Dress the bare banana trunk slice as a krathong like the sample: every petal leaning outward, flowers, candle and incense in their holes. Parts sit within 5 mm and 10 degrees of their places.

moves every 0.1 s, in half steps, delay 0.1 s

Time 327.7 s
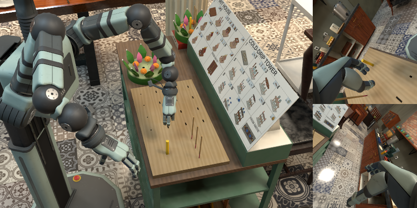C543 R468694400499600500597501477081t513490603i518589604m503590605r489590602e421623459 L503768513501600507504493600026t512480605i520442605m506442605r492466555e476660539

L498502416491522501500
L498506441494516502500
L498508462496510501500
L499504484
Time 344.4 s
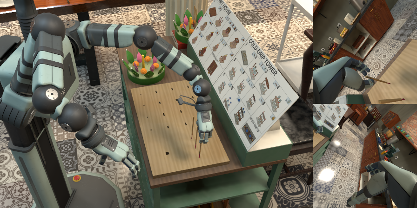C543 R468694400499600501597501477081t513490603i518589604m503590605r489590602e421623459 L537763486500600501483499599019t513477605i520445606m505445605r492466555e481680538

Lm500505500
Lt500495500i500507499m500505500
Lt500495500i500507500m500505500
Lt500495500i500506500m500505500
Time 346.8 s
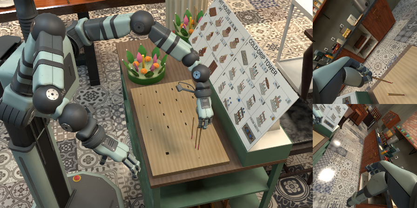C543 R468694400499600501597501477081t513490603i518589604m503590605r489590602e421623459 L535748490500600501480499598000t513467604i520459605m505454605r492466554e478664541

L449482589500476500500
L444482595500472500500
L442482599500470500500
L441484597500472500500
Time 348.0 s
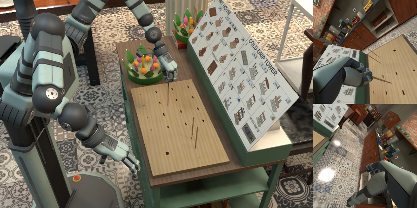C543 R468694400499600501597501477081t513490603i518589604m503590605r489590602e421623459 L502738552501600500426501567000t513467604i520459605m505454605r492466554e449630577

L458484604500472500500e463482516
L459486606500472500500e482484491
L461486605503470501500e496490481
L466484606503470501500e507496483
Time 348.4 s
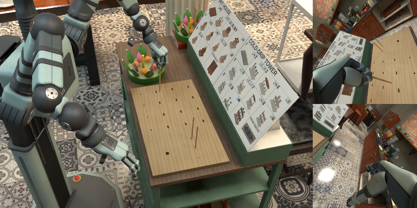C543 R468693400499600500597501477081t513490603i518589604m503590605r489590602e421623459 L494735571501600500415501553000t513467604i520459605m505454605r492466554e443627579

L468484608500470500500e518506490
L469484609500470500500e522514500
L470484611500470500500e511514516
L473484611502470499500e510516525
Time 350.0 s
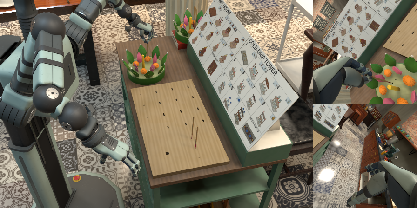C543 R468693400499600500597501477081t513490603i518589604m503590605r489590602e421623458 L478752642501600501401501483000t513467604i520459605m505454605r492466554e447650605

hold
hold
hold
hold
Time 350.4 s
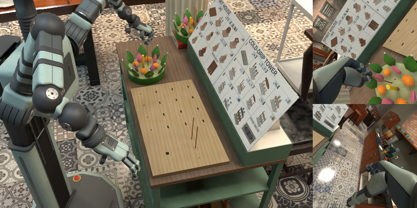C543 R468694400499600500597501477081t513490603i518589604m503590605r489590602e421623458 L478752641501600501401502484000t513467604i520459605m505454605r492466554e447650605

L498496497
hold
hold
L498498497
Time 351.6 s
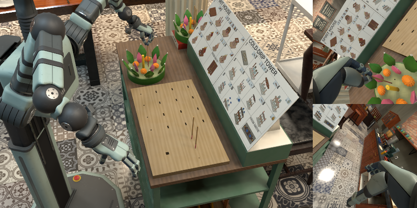C543 R468693400499600500597501477081t513490603i518589604m503590605r489590602e421623458 L478754641501600501401502484000t513467604i520459605m505454605r492466554e447651605

L498502497
L496502498
hold
hold
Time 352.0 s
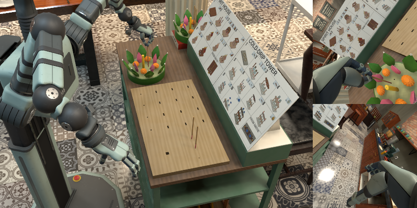C543 R468694400499600500597501477081t513490603i518589604m503590605r489590602e421623458 L478755641501600501401502483000t513467604i520459605m505454605r492466554e447652606

hold
L499502498
L499506498
L497510499
L497512499
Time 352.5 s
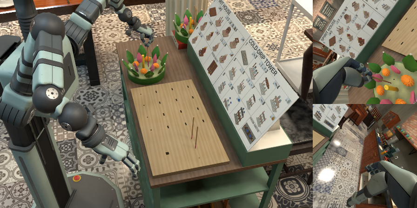C543 R468694400499600500597501477081t513490603i518589604m503590605r489590602e421623458 L478756641501600501401502484000t513467604i520459605m505454605r492466554e447653606

L497510499
L499506498
L498504497
L498502497
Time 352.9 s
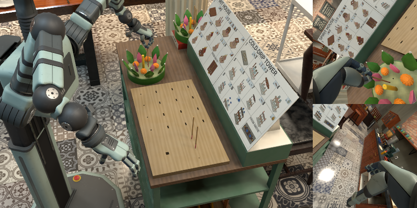C543 R468693400499600500597501477081t513490603i518589604m503590605r489590602e421623458 L478758641501600501401501484000t513467604i520459605m505454605r492466554e447654607

hold
L497500499t500501500
Li500499500m500499500
L497498499t500502500i500498500m500498500
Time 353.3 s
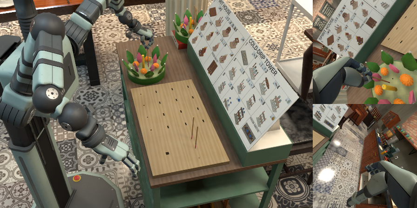C543 R468694400499600500597501477081t513490603i518589604m503590605r489590602e421623458 L478759641501600501401502484000t513467604i520459605m505454605r492466554e447655607

Lt500502500
Lt500504500i500496500m500496500
Lt500507500i500491500m500493500r500500501
Lt500510500i500487500m500490500
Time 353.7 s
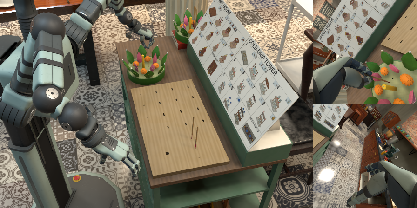C543 R468693400499600500597501477081t513490603i518589604m503590605r489590602e421623458 L478759641501600501401501484004t512470604i520456605m505451605r492466554e447655607

Li500488500m500491500
Lr500500501
Lm500499500
L499498498
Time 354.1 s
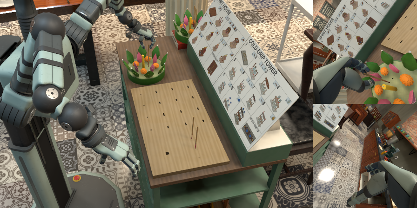C543 R468693400499600500597501477081t513490603i518589604m503590605r489590602e421623458 L478759641501600501401502484024t512479604i520443605m506441605r492466555e447655607

L504498499
L510494500
L507478500
L503462493
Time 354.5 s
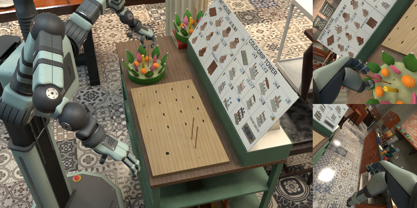C543 R468693400499600500597501477081t513490603i518589604m503590605r489590602e421623458 L480758642501600501401502484024t512479604i520443605m505442605r492466555e447654607

L511464463500506500500
L523476431500512500500
L531488408500516500500
L537494399500518500500
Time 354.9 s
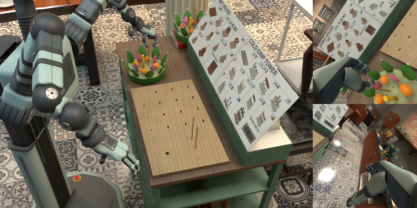C543 R468693400499600500597501477081t513490603i518589604m503590605r489590602e421623458 L485752630501600501400502491024t512479604i520443605m505442605r492466555e451647599

L538498396500518500500
L538500396500518500500
L536500397500518500500
L538498396500518500500
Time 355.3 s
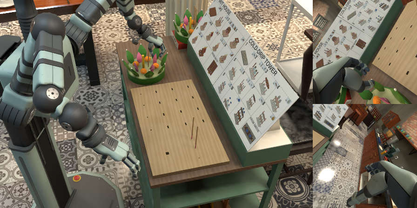C543 R468694400499600500597501477081t513490603i518589604m503590605r489590602e421623459 L492752611501600501400501502024t512479604i520443605m505442605r492466555e456644591

L538498396500518500500
L536500395498518501500
L536500395498518501500
L538498396500518500500
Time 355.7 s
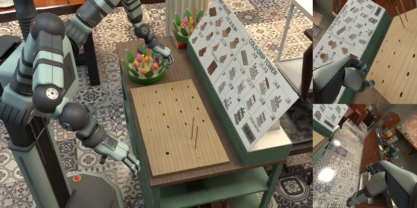C543 R468694400499600500597501477081t513490603i518589604m503590605r489590602e421623459 L502753586501600501401501517024t512479604i520443605m505442605r492466555e463642576

L539498398500518500500
L538500396500518500500
L538500396500518500500
L538500396500518500500
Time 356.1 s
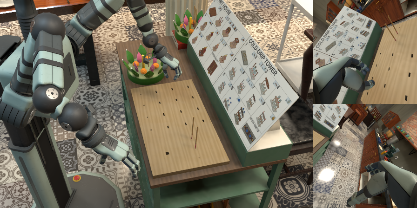C543 R468694400499600500597501477081t513490603i518589604m503590605r489590602e421623459 L509753567501600501404500528024t512479604i520443605m505442605r492466555e466641565

L537498399500518500500
L537498399500518500500
L539500398500518500500
L538500396500518500500
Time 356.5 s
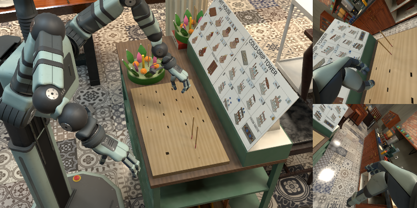C543 R468694400499600500597501477081t513490603i518589604m503590605r489590602e421623459 L519753543500600501409500542024t512479604i520443605m505442605r492466555e468643548

L538500396499518498500
L537500399499518498500
L534502408500516500500
L529504422500514500500
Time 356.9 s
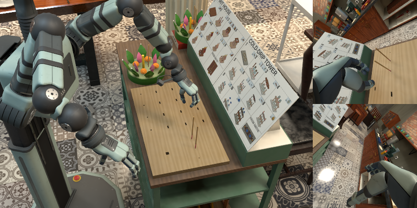C543 R468694400499600500597501477081t513490603i518589604m503590605r489590602e421623459 L527754522501600501415500553024t512479604i520443605m505442605r492466555e469648537

L519506443500510500500
L512508465500506500500
L506506484499504498500
hold
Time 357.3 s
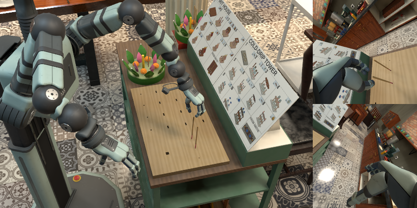C543 R468694400499600501597501477081t513490603i518589604m503590605r489590602e421623459 L531755513500600501418500558024t512479604i520443605m505442605r492466555e471651533

hold
hold
hold
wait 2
L498498504
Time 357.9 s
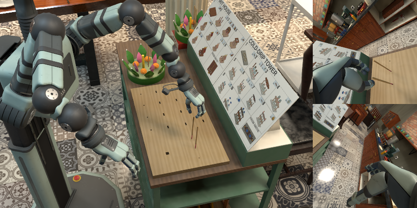C543 R468694400499600501597501477081t513490603i518589604m503590605r489590602e421623459 L531755513501600501419500558024t512479604i520443605m505442605r492466555e471652533

hold
hold
hold
L500514500
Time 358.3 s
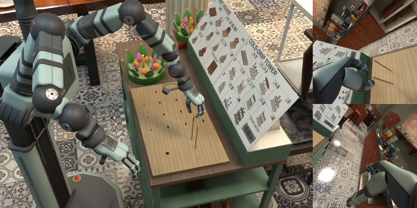C543 R468694400499600501597501477081t513490603i518589604m503590605r489590602e421623459 L531755513501600501419500558024t512479604i520443605m505442605r492466555e471651534

L501530497t500498500
L501536497t500499500i500501500
L500530500t500498500i500499500
L498518501t500499500i500500501
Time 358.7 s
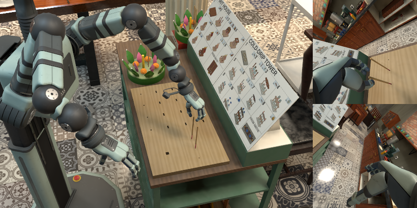C543 R468694400499600501597501477081t513490603i518589604m503590605r489590602e421623459 L531762513501600501419500558023t513478604i520443605m505442605r492466555e473657533

Lt500498500i500503500m500503500
Lt500499500i499500500m500500501
Li500501500
Lt500497500i500503500m500502500
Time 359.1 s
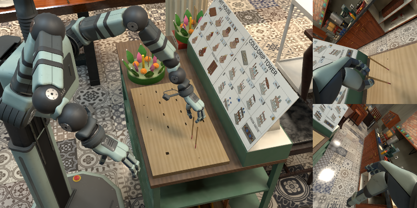C543 R468694400499600501597501477081t513490603i518589604m503590605r489590602e421623459 L531763513501600501419500558021t513476604i520443605m505443605r492466555e474657533

L498500501t500496500m500505500
Li500505500
Lt500496500i500505500m500505500
Lt500497500i500505500m500505500
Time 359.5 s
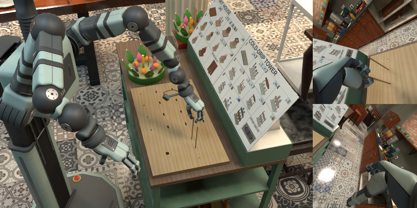C543 R468694400499600501597501477081t513490603i518589604m503590605r489590602e421623459 L531763513501600501419500558013t513473604i520448605m505447605r492466555e474657533

Lt500497500i500505500m500505500
Lt500496500i500505500m500505500
Li500505500m500505500
Lt500496500i500505500m500505500
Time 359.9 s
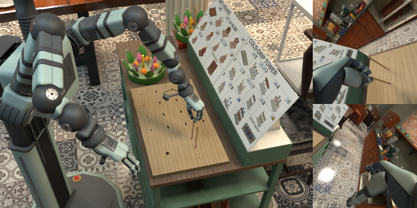C543 R468694400499600501597501477081t513490603i518589604m503590605r489590602e421623459 L531763513501600501419500558002t513469604i520454606m506454605r492466555e474657533

L497498502t500496500i500504500m500504500
L492498506t500500499i500500499m500500499
L488496508r500500499
L492490506
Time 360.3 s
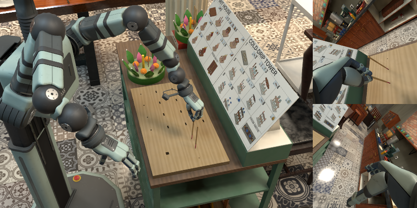C543 R468694400499600501597501477081t513490603i518589604m503590605r489590602e421623459 L530763514501600501419500558000t513468604i520457605m506456605r492466555e473657534

L495482503t500498500i500501500m500502500
L498474501
L498468501
L498460501
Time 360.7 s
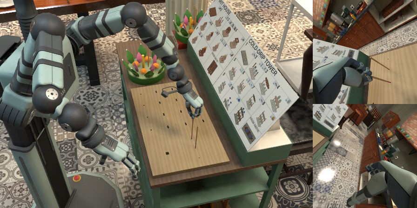C543 R468694400499600501597501477081t513490603i518589604m503590605r489590602e421623459 L530758514501600501419500558000t513467604i520457605m506457605r492466554e472653534

L498456501
L498458501
L496466501
L497480499
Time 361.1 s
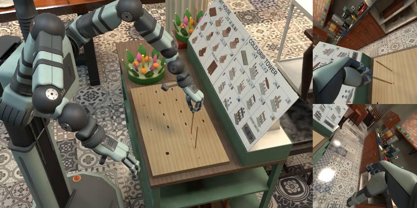C543 R468694400499600501597501477081t513490603i518589604m503590605r489590602e421623459 L530750514501600501419500558000t513467604i520457605m506457605r492466554e468647534

hold
hold
hold
L493490515500498500500
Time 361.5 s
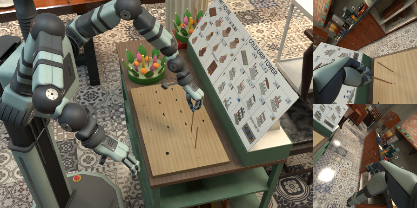C543 R468694400499600501597501477081t513490603i518589604m503590605r489590602e421623459 L530749514501600501419500558000t513467604i520457605m506457605r492466554e468647534

L486482529
L478480552500496500500
L468484573500494500500
L462486592500492500500
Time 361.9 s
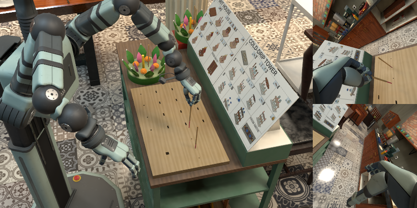C543 R468694400499600501597501477081t513490603i518589604m503590605r489590602e421623459 L526746524501600501417500555000t513467604i520457605m506457605r492466554e466642539

L457486603500490500500
L455486607500490500500
L456486606499492498500e488482560
L456486606499492498500
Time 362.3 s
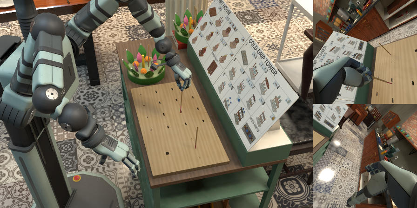C543 R468694400499600501597501477081t513490603i518589604m503590605r489590602e421623459 L517743546501600501413501550000t513467604i520457605m506457605r492466554e463636552

L455486604500490500500
L454488605500490500500
L455488607500492500500
L455486607500492500500
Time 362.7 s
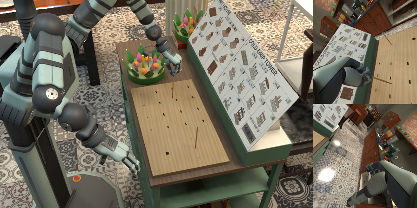C543 R468694400499600501597501477081t513490603i518589604m503590605r489590602e421623459 L509741565502600500410502544000t513467604i520457605m506457605r492466554e460634563

L455484604500490500500
L455486604500490500500
L455486604500492500500
L455486604500492500500
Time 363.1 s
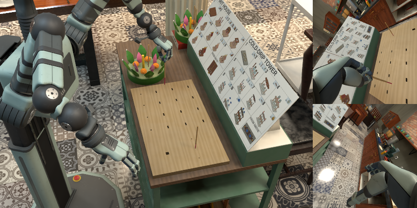C543 R468693400499600501597501477081t513490603i518589604m503590605r489590602e421623459 L499738590502600500407502538000t513467604i520457605m506457605r492466554e451633581

L455486604500490500500
L455486604500490500500e481512543
L457486603502490499500e490518538
L457486603502490499500e496524537
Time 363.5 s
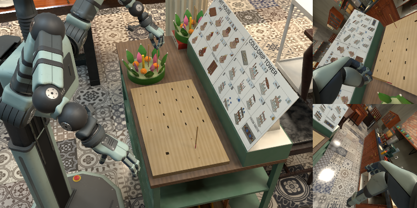C543 R468693400499600500597501477081t513490603i518589604m503590605r489590602e421623459 L490736610502600500405502532000t513467604i520457605m506457605r492466554e446634589

L457490603499490498500e494530543
L458512597500492500500e492542555
L462538585500492500500e499558559
L474564557500492500500e506564551
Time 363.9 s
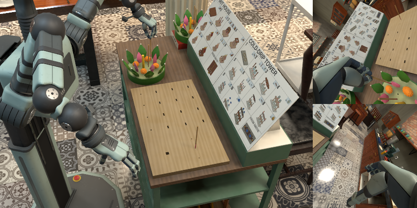C543 R468693400499600500597501477081t513490603i518589604m503590605r489590602e421623459 L481738633502600500403502525000t513467604i520457605m506457605r492466554e444644601

L486574529502492499500
L494564509
L496542501
L496520498
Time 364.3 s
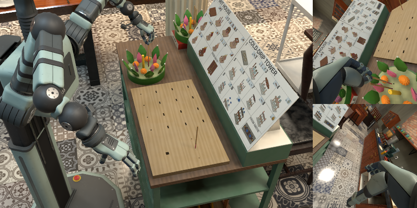C543 R468694400499600500597501477081t513490603i518589604m503590605r489590602e421623458 L480751637503600500403503522000t513467604i520457605m506457605r492466554e445652607

hold
hold
L499498498
hold
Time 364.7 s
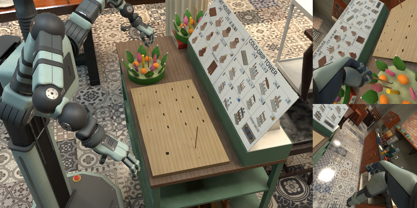C543 R468693400499600500597501477081t513490603i518589604m503590605r489590602e421623458 L479752637503600500402503522000t513467604i520457605m506457605r492466554e445654608

L499502496
L498504494
L498506497
L497506499
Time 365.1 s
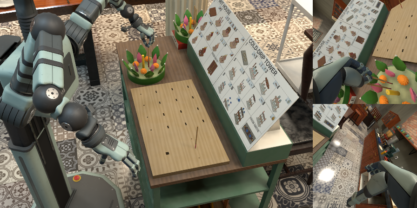C543 R468694400499600500597501477081t513490603i518589604m503590605r489590602e421623458 L480754636503600500402503522000t513467604i520457605m506457605r492466554e445654609

L497504499
L499504498
hold
L496502498
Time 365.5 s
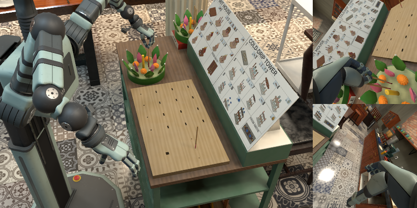C543 R468693400499600500597501477081t513490603i518589604m503590605r489590602e421623458 L480755636503600500403503522000t513467604i520457605m506457605r492466554e445655609

hold
L497500499
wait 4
L498498497
L497498495
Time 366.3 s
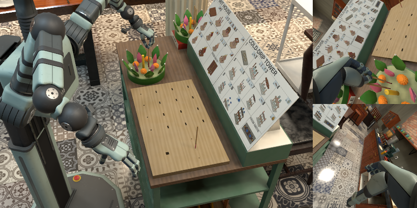C543 R468693400499600500597501477081t513490603i518589604m503590605r489590602e421623458 L480755636503600500402503522000t513466604i520457605m506457605r492466554e445656609

hold
hold
hold
L499496498
L499492498
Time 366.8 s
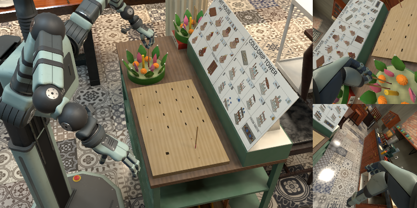C543 R468693400499600500597501477081t513490603i518589604m503590605r489590602e421623458 L480755636503600500403503522000t513466604i520457605m506457605r492466554e445655609

L496492501499500498500
L494496502496500498500
hold
hold
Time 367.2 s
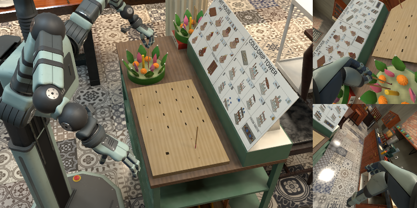C543 R468694400499600500597501477081t513490603i518589604m503590605r489590602e421623458 L479754636503600499403504522000t513466604i520457605m506457605r492466554e445656610

hold
hold
L498498497499500498500
L496500498499500496500
L497502499
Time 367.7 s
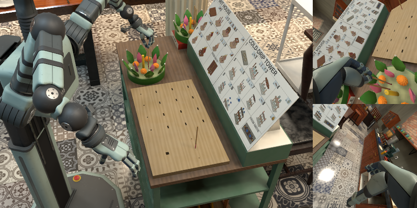C543 R468694400499600500597501477081t513490603i518589604m503590605r489590602e421623458 L479754636504600498403504522000t513466604i520457605m506457605r492466554e444656610

L497502499
L497502499
L497504499
hold
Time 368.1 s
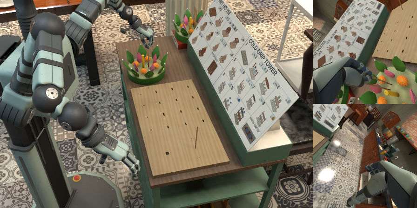C543 R468693400499600500597501477081t513490603i518589604m503590605r489590602e421623458 L479755636505600498403506522000t513466604i520457605m506457605r492466554e444657611

L496502498
hold
hold
L499498498
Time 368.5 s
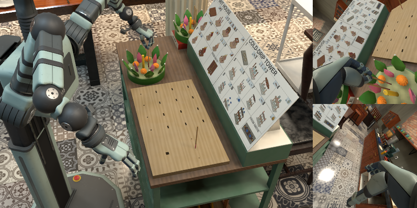C543 R468693400499600500597501477081t513490603i518589604m503590605r489590602e421623458 L479756636505600498403506522000t513466604i520457605m506457605r492466554e444657611

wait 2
L499502498
L498506497
L496510498
L497510499
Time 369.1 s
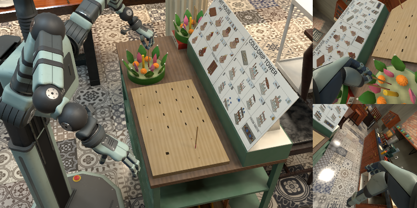C543 R468693400499600500597501477081t513490603i518589604m503590605r489590602e421623458 L479757636505600498403505522000t513466604i520457605m506457605r492466554e444658611

L499508498
L499506498
L496504498
L497504499
